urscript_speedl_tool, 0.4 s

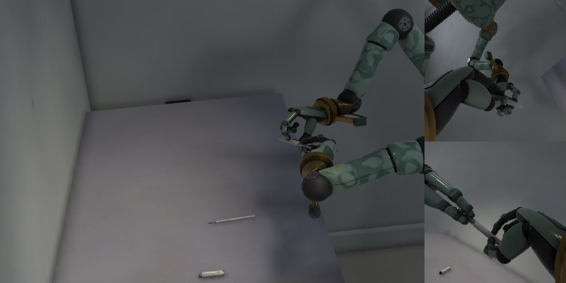R 102 793 1341, -56 57 -60, -65 -75 -11, 1, tips 16 28 91, 18 46 92, 5 38 52. L 137 779 1291, -47 24 85, -83 22 -52, 0, tips 14 -32 104, 18 -42 105, 4 -44 106. Camera 1022, -4 50 86, 100 8 0

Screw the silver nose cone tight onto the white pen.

speedl(in_tool([0.000, 0.000, 0.000, 0.00, 0.00, 0.00]), a=5) # right
rq_move(255) # right
set_thumb([0.000, 0.000, 0.000]) # right
set_index([0.000, 0.000, 0.000]) # right
set_middle([0.000, 0.000, 0.000]) # right
speedl(in_tool([-0.003, 0.005, 0.000, 0.00, -0.01, 1.50]), a=5) # left
rq_move(255) # left
set_thumb([0.000, 0.000, 0.000]) # left
set_index([0.000, 0.000, 0.000]) # left
set_middle([0.000, 0.000, 0.000]) # left
